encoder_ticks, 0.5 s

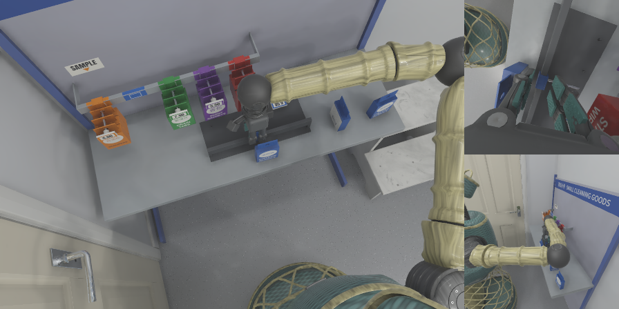R joints 105 38 80 113 102 85 -8, 653 -58 90, -2 1 -100, 99 -15 -2, 36. Torso joints 506. Camera 257 143 1115, 33 -10 -94, -43 -90 -5
3241,2475,2957,3333,3208,3010,1961,36,506

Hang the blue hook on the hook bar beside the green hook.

3228,2475,2944,3339,3189,2993,1966,36,506
